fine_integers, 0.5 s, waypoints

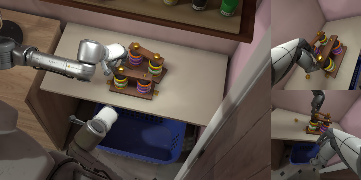R 384 -82 102, 6 25 -97, 98 -21 0, 44, tips 12 9 134, 16 92 135, 7 47 80, -11 43 71. L 607 -42 149, 2 0 -100, -93 36 -2, 16, tips 15 -27 133, 16 -69 135, 7 -49 68, -11 -47 60. Base. Camera 13 -385 1287, 41 18 -89, 44 -90 2
38441,-8213,10231,-23084,-18596,-3046,4385,1181,933,13409,1594,9165,13529,684,4711,8013,-1069,4347,7133,60675,-4231,14904,-17695,25818,-195,1583,1469,-2662,13343,1635,-6870,13514,737,-4861,6782,-1070,-4680,6028,0,0,0

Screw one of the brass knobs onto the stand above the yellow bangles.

38480,-8109,10230,-23089,-18596,-3035,4370,1154,966,13407,1600,9151,13528,686,4712,8024,-1068,4341,7101,59347,-7195,14865,-17681,25819,-327,1886,1446,-2594,13438,1654,-7477,13510,638,-4701,7934,-1063,-4364,7066,0,12,2
